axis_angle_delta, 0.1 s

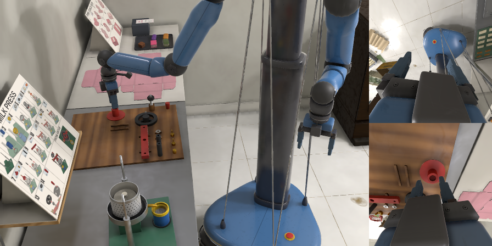R 135 -700 86, 0 1 -100, -70 -72 -1, 44. L 219 215 154, 0 0 -100, 0 -100 0, 94. Base. Camera 1492 370 1115, -73 -38 -57, -43 90 -5

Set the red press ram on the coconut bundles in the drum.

right position: -0.4 -0.3 -0.1; rotation: -0.74 0.67 -0.04 0.3
left position: 0.0 0.0 0.0
base: 0.0 0.0 0.0
